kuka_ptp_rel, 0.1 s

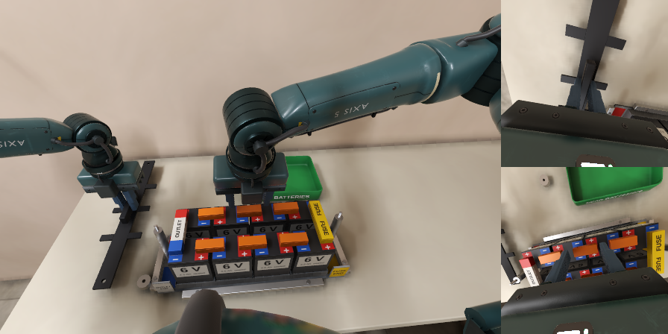R joints 107 27 -103 121 -93 80 -81, 388 -60 146, 24 -2 -97, -9 -100 0, 56. L joints 103 38 -123 90 -78 66 41, 504 218 48, 0 0 -100, -9 -100 0, 13. Torso joints 350. Base. Head -10 42. Camera 112 -14 485, 73 -13 -67, -17 -98 0

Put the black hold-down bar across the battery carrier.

R: PTP_REL {A1 -1.03, A2 0.73, A3 -0.23, A4 -3.58, A5 0.82, A6 -0.36, A7 -4.00}
R: GRIP(44.3)
L: PTP_REL {A1 2.66, A2 0.44, A3 0.91, A4 0.59, A5 1.62, A6 2.61, A7 -0.39}
L: GRIP(0.3)
SET_torso({t1 0.8})
